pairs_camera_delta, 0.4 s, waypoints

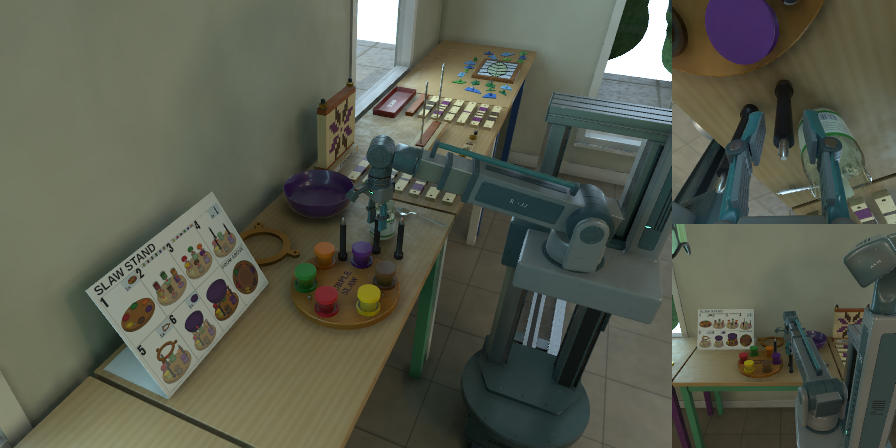R 119 -6 1499, 0 82 57, -58 -47 67, 37. Base. Camera 971, 0 -82 -58

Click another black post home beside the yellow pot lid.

position x=+0 y=+39 z=+28 rotation rx=+0.0 ry=-0.1 rz=+0.1 | base forward=+0 left=+0 turn_left=+0.0
